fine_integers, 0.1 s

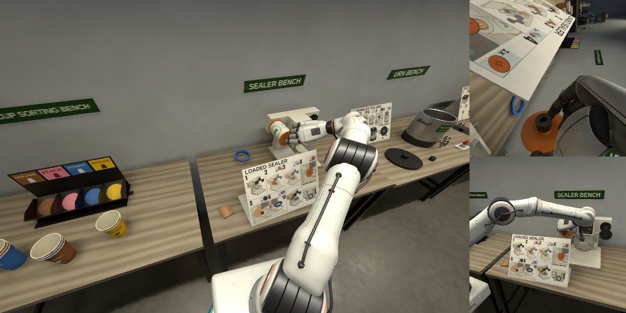R 718 -357 253, 77 9 -63, -13 99 0, 40, tips 21 26 176, 21 114 178, 9 62 105, -14 57 94, -30 55 84. Base. Camera 23 138 829, 72 -16 -67, -21 -98 0
71771,-35702,25338,-1438,22538,622,4035,2142,2625,17637,2102,11380,17845,881,6201,10532,-1387,5688,9351,-3031,5525,8433,0,0,0

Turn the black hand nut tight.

71860,-37060,26193,-1388,22512,575,2544,2126,2588,17636,2157,10142,17748,885,6207,10491,-1397,5710,9289,-2988,5535,8417,6,-3,-6
